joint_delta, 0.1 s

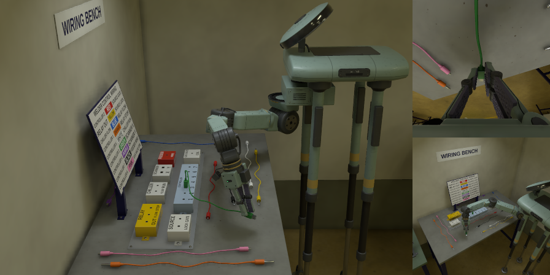R joints -36 102 -86 61 -67 89 127, 407 623 79, -27 14 -95, -46 -89 0, 14. Torso joints 599. Base. Camera 442 1975 877, 6 -93 -37, -100 -5 -3

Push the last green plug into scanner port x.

R500500500496500501496486 B499500500
